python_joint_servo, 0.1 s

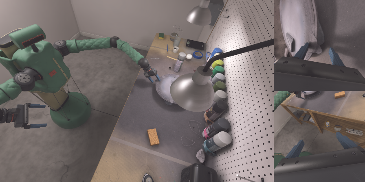R joints 58 103 -27 121 -52 64 -11, 544 -486 258, 55 54 -63, 64 -76 -9, 110. L joints 93 33 -83 74 -115 66 -50, 1079 188 52, 65 -6 -76, -75 7 -66, 68. Torso joints 457. Camera 1128 -676 985, -15 59 -80, 95 31 5
right.servo_j([1.012, 1.791, -0.472, 2.117, -0.902, 1.115, -0.193])
right.gripper.move(0.110)
left.servo_j([1.621, 0.571, -1.445, 1.295, -2.012, 1.152, -0.880])
left.gripper.move(0.068)
torso.move(0.457)

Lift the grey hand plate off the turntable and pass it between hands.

right.servo_j([1.011, 1.788, -0.469, 2.117, -0.904, 1.117, -0.191])
left.servo_j([1.627, 0.508, -1.458, 1.282, -2.048, 1.193, -0.776])
left.gripper.move(0.067)
